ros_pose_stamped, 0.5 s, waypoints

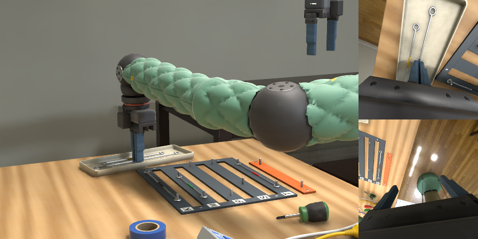R 634 97 1129, 0 0 -100, 0 -100 0, 110. L 977 391 877, 0 0 -100, -93 38 0, 3. Camera 91 1450 1262, 57 -79 -21, -81 -58 -2
right_pose: {position: {x: 0.6341, y: 0.0967, z: 1.1289}, orientation: {x: 1.000, y: 0.000, z: -0.001, w: 0.001}}
right_gripper: {position: 0.1100}
left_pose: {position: {x: 0.9774, y: 0.3908, z: 0.8766}, orientation: {x: -0.559, y: 0.829, z: -0.002, w: 0.000}}
left_gripper: {position: 0.0025}

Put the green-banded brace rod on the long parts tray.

right_pose: {position: {x: 0.6344, y: 0.0963, z: 1.1289}, orientation: {x: 1.000, y: 0.000, z: -0.001, w: 0.001}}
left_pose: {position: {x: 0.9754, y: 0.3916, z: 0.8918}, orientation: {x: -0.559, y: 0.829, z: -0.002, w: 0.000}}
left_gripper: {position: 0.0175}
